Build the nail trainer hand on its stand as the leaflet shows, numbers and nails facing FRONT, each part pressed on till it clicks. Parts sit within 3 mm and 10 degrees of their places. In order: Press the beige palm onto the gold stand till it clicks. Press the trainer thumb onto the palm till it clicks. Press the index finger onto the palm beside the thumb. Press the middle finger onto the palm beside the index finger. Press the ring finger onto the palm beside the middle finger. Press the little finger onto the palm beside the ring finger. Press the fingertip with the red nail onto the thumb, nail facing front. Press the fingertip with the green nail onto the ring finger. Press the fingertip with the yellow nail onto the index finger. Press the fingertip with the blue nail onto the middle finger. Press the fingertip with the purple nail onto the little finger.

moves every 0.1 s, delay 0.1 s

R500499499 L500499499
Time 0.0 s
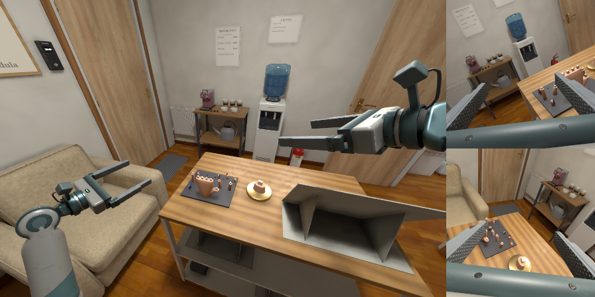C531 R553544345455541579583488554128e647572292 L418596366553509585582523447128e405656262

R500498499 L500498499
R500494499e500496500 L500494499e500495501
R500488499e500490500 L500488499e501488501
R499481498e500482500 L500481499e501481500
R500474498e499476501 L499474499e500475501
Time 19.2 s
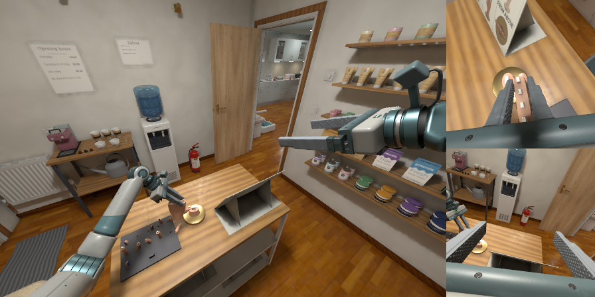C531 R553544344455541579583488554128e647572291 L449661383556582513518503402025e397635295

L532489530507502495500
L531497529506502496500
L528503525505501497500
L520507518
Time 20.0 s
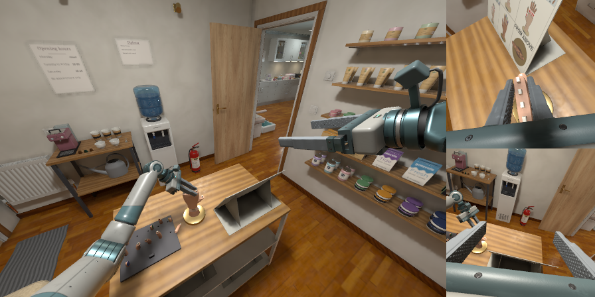C531 R553544344455541579583488554128e646572291 L464660397562576518516511402025e408634304

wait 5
L498498499
hold
hold
L499500498
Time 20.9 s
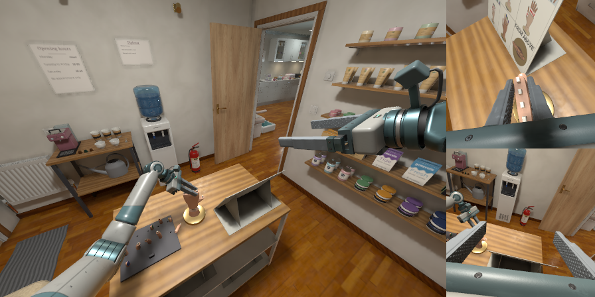C531 R553544344455541579583488554128e646572291 L464660397562576519516511402025e408634304

L500502498
L500504498
L500505498
L499507498
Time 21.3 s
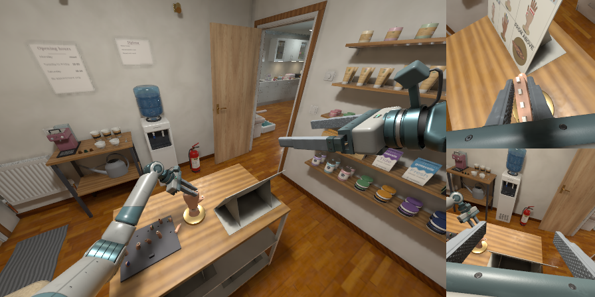C531 R553544344455541579583488554128e646572291 L464661397562576519516511402025e408634304

L499507498
hold
L499503499
hold
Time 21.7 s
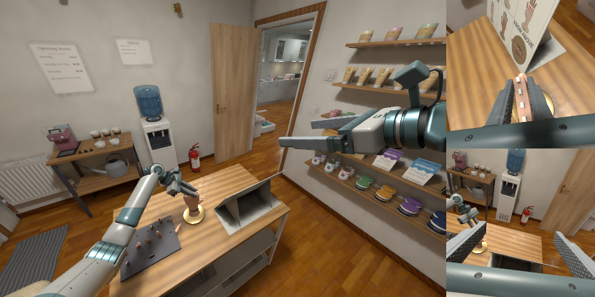C531 R553544344455541579583488554128e646572291 L464664397563576519516511402025e408635303

hold
hold
L500501498
L500505498
L500507498
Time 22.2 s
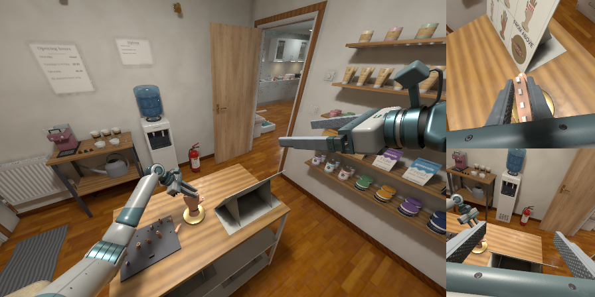C531 R553544344455541579583488554128e646572291 L464664397562576518516511402025e408635303

L500508499
L500505499
L500503499500501500525
hold
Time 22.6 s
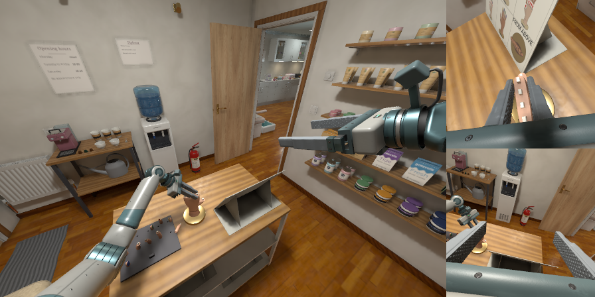C531 R553544344455541579583488554128e647572291 L464667397562576519516511402025e409636303

hold
hold
hold
L498503498498499501500
L496507498497498502500
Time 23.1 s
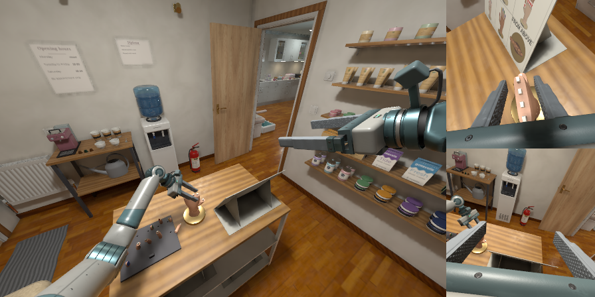C531 R553544344455541579583488554128e646572291 L464667397563576518515511402050e409635303

L494512498495497504500
L493515498493497505500
L493516498492497506500
L493515498492497505500
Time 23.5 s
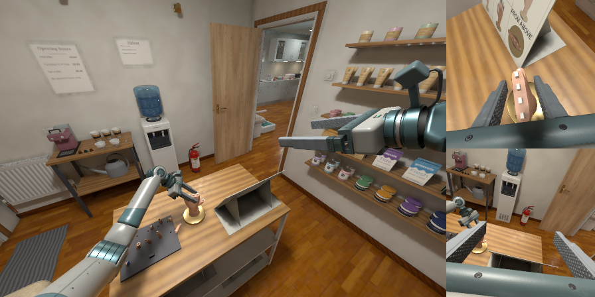C531 R553544344455541579583488554128e646572291 L463671397559579515517506402050e409635304

L494512498494498504500
L495508499
L497505499
L499502499
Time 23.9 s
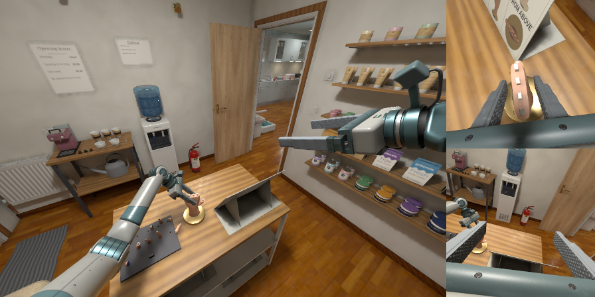C531 R553544344455541579583488554128e646572291 L461675397555582511519500402050e410633306

hold
hold
L500499499500500500460
L500499499500500500460
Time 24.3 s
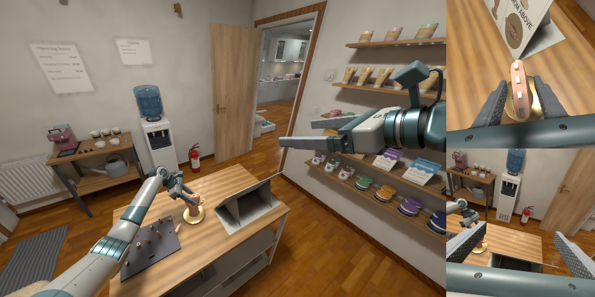C531 R553544344455541579583488554128e646572291 L461676397555583511519500402048e410633306

L499499499500500500467
hold
L499500498
L499502498
L500503498
L500504499
hold
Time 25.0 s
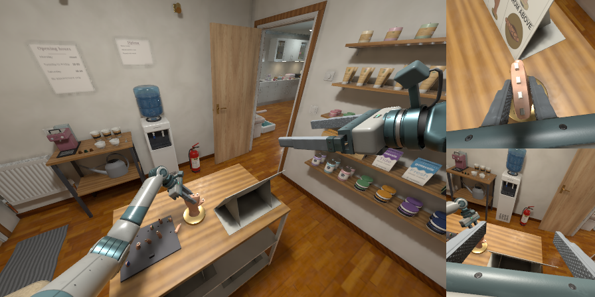C531 R553544344455541579583488554128e646572291 L461676397555583511519500402031e410633306

hold
hold
L500508498
L499512498
L499516498
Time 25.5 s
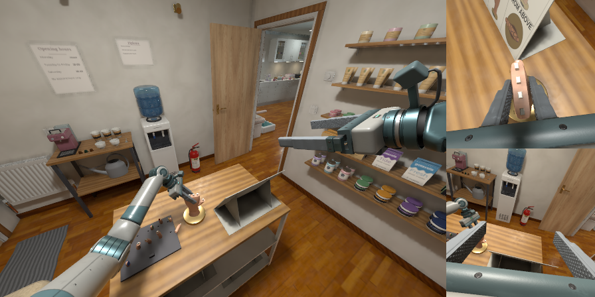C531 R553544345455541579583488554128e646572292 L461676397555583511519500402031e410633307

L499520498
L499521498
L500519498
L500511498
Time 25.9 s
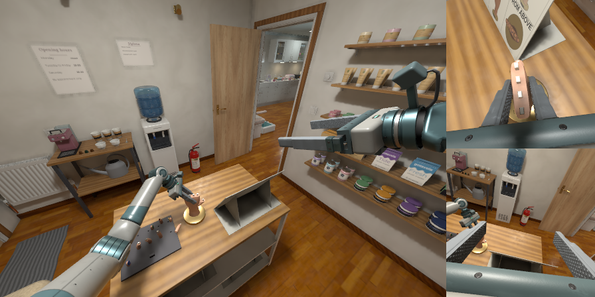C531 R553544345455541579583488554128e646573293 L461676399557582512519501402031e410633308

L500503498
L500500498
L500498498
L500497498
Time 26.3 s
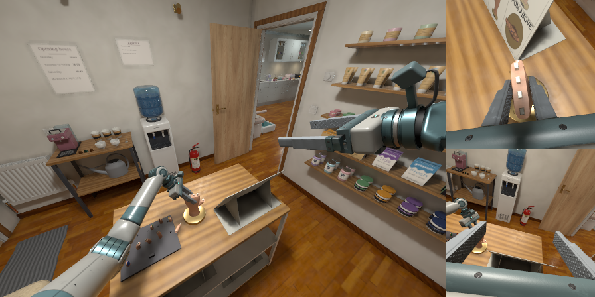C531 R553544345455541579583488554128e646572291 L461676397556582512519501402031e411633306

hold
hold
hold
hold
L500497498500500500518
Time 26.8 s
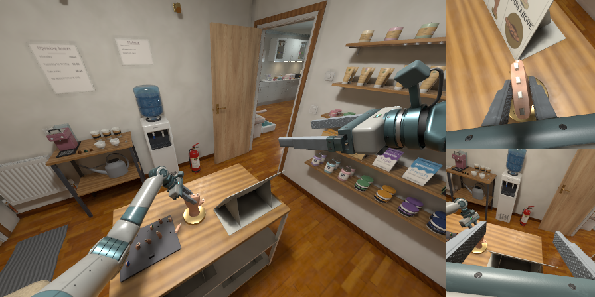C531 R553544344455541579583488554128e647572291 L461676397555583512519501402031e411634305

hold
hold
hold
L498499499
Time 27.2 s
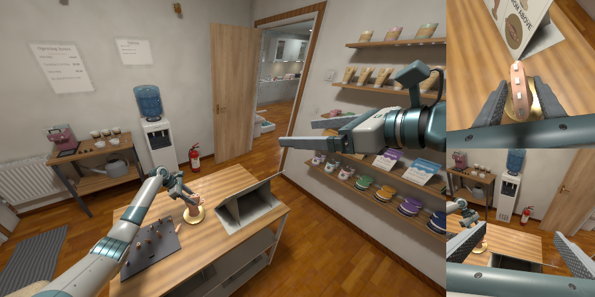C531 R553544344455541579583488554128e646572291 L461675397555583512519501402049e410634306

L496491499
L493481497
L485464493
L475452487
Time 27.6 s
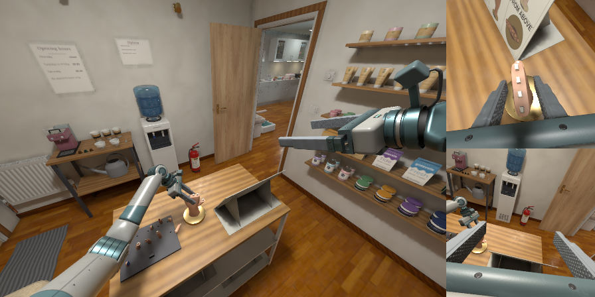C531 R553544344455541579583488554128e646572291 L460672396555583512520501402049e410633306

L463451479500499501500
L454459470500498502500
L447475462500495504500
L443491457500493506500
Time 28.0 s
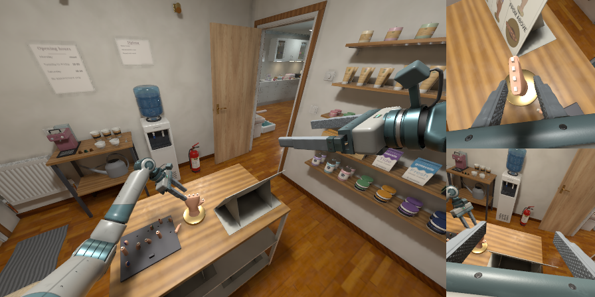C531 R553544344455541579583488554128e646572291 L449658390553584513521502402049e401631303

L442506454499491508500
L442518453499490508484
L444527454499490509500
L446532455499490509500
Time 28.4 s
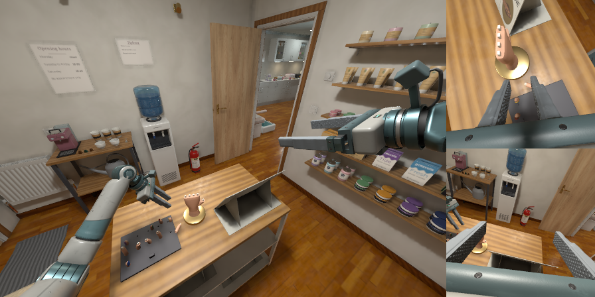C531 R553544344455541579583488554128e647572291 L431660377545587518531504405033e388634290

L448537457499490509500
L449540458499490509500
L451543459499490509500
L451545460499490509500
